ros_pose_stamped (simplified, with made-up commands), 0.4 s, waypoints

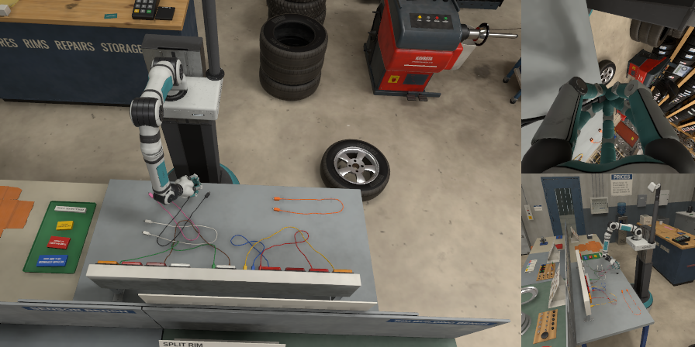R 346 116 917, -66 39 -64, -14 77 62, 7, tips 0 -17 144, 8 -5 140, 6 7 140, -5 8 140, -16 2 142. Base. Camera 1230 409 2393, -55 1 -84, -4 100 4
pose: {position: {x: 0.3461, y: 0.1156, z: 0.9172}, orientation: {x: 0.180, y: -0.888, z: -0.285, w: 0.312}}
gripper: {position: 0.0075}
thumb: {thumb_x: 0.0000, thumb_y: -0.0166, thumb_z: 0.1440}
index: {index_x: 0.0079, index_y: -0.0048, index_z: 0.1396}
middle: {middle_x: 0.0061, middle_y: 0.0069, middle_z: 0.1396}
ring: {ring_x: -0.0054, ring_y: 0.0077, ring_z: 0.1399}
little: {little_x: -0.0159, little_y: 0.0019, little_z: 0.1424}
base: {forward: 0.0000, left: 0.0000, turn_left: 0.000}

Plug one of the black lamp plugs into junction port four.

pose: {position: {x: 0.3464, y: 0.1157, z: 0.9215}, orientation: {x: 0.180, y: -0.888, z: -0.286, w: 0.314}}
gripper: {position: 0.0000}
thumb: {thumb_x: 0.0000, thumb_y: -0.0020, thumb_z: 0.1360}
index: {index_x: -0.0031, index_y: 0.0012, index_z: 0.1316}
middle: {middle_x: -0.0016, middle_y: -0.0025, middle_z: 0.1319}
ring: {ring_x: 0.0025, ring_y: -0.0033, ring_z: 0.1319}
little: {little_x: 0.0038, little_y: -0.0004, little_z: 0.1316}
base: {forward: 0.0001, left: 0.0000, turn_left: 0.000}
